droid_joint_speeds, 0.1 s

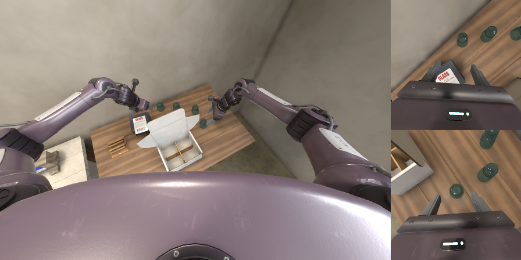R joints 57 26 -74 58 -62 3 -158, 560 -77 102, 1 50 -87, 100 -1 0, 75. L joints 49 55 -61 88 -55 -29 -94, 589 295 171, 43 -3 -90, -29 -95 -10, 75. Torso joints 858. Base. Head 0 62. Camera 122 1 770, 47 0 -89, 0 -100 0

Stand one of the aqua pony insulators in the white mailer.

[-0.05, -0.26, -0.11, -0.38, 0.16, 0.06, -0.13, 0.32, 0.03, -0.59, -0.07, -0.77, 0.38, -0.12, 0.04, 0.32, 0.000, 0.000, 0.000, 0.00, 0.00, 0.00]
